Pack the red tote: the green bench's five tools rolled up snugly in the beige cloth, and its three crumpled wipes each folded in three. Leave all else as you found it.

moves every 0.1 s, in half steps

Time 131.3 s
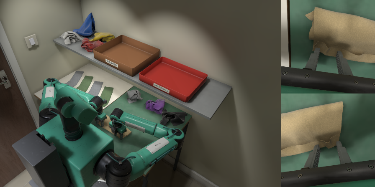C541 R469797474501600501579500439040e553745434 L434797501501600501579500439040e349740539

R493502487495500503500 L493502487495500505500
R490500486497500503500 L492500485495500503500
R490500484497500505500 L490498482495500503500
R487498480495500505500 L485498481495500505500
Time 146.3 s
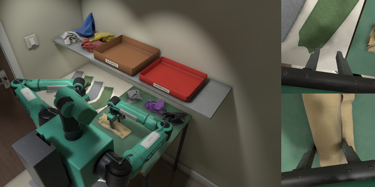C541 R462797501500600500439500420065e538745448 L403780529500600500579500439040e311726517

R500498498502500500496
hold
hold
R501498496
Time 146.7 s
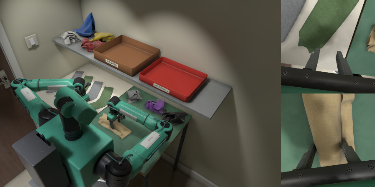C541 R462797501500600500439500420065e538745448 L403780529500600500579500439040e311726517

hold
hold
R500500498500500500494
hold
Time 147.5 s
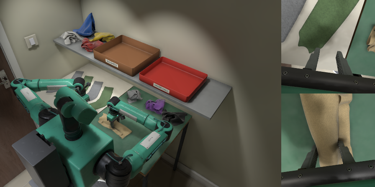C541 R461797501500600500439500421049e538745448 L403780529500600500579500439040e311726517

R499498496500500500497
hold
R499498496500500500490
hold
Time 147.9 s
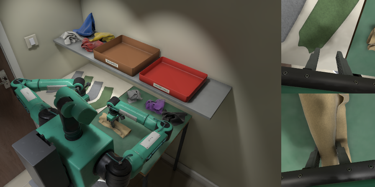C541 R461797500500600500439500420036e538745448 L403780529500600500579500439040e311726517

hold
hold
hold
hold
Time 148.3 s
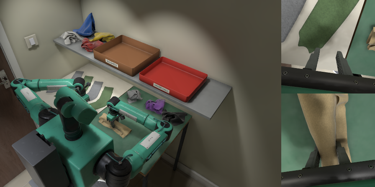C541 R461797500500600500439500420036e538745448 L403780529500600500579500439040e311726517

hold
hold
hold
hold
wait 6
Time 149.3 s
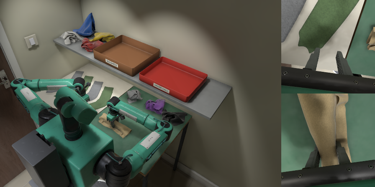C541 R461797500500600500439500421036e538745448 L403780529500600500579500439040e311726517

hold
hold
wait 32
R500498498500500500490
R500498498500500500490
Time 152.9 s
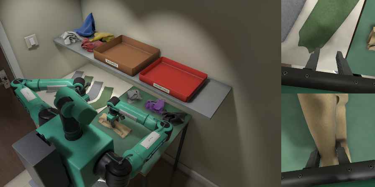C541 R461797500500600500439500420033e538745448 L403780529500600500579500439040e311726517

R500500498500500500490
R500500498500500502490
R501498498500500500490
R501500498500500500490
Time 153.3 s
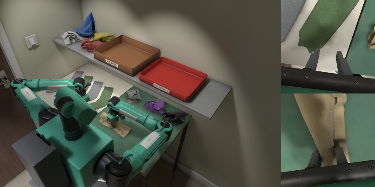C541 R461797500500600500439500420029e538745448 L403780529500600500579500439040e311726517

hold
hold
hold
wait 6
R500492498
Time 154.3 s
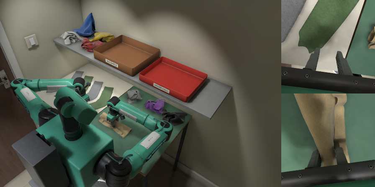C541 R461797500500600500439500420029e538745448 L403780529500600500579500439040e311726517

R499484496
R499480496
R499476496502500500500
R499474496502500500490
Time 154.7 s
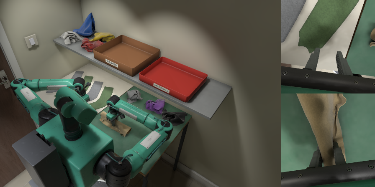C541 R461793500500600500439500420024e538743448 L403780529500600500579500439040e311726517

R499472496500500500490
R499470496500500500490
R499470496
R499470496
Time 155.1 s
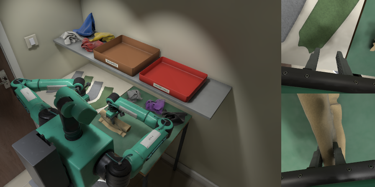C541 R461788500500600500439500421024e539740449 L403780529500600500579500439040e311726517

R497472497
R497474497
R499476496
R499478496
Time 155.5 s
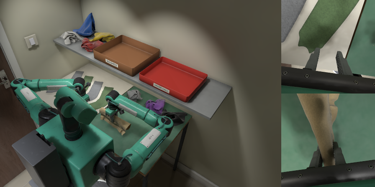C541 R460782500500600500439500420024e538737449 L403780529500600500579500439040e311726517

R499482496
R499488496
hold
hold
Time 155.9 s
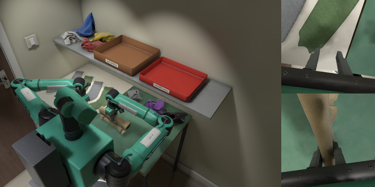C541 R460780499500600500439500420024e538736450 L403780529500600500579500439040e311726517

hold
hold
hold
hold
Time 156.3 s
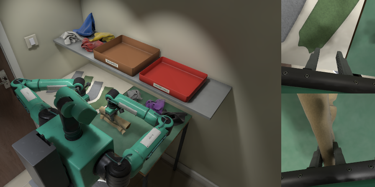C541 R460780499500600500439500420024e538736450 L403780529500600500579500439040e311726517

hold
hold
hold
hold
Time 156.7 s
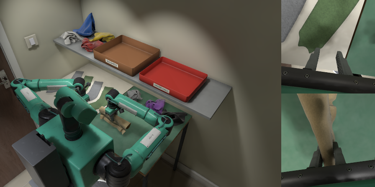C541 R460780499500600500439500420024e538736450 L403780529500600500579500439040e311726517

hold
hold
hold
hold
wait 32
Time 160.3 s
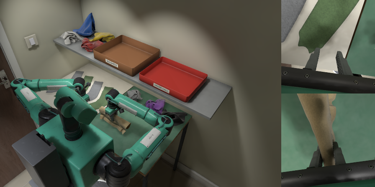C541 R460780499500600500439500421024e538736450 L403780529500600500579500439040e311726517

R507490488 L504478501503502497504
R515480478 L509458504507504494509
R522474470 L514448505510506491500
R523474468e526480481 L514444507510506491506
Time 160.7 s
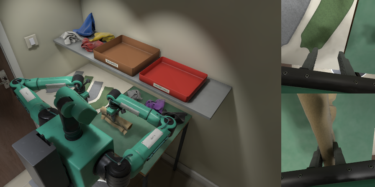C541 R463776495500600500439500421024e542735447 L405772530505600506577500436055e310725517

R523474468e530480479 L516440508510506491500
R527474467e529482477 L518438508512506489506
R531474464e531470474 L518434508512506489500
R534474463e536454469 L518430506514506489507
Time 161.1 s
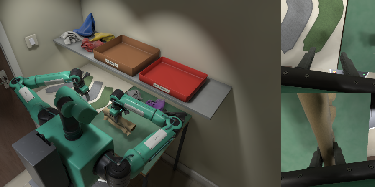C541 R470771488500600500439500421024e549729442 L409758533513598514574499433068e311723517

R536474461e539460464 L519432504514508489500
R538472460 L521432503514510489507
R540472460 L523432501515512484500
R540474460 L524432498516514480507
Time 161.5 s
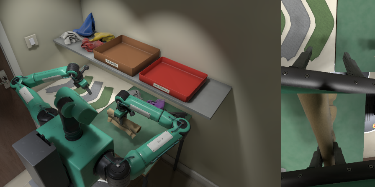C541 R478766480500600500439500421024e557723433 L414743534526594523568499427082e312722518

R539476458 L524432496515516478500
R542476459 L523432495515518478507
R544476461 L525436494515520478500
R544478461 L527438494513520476507
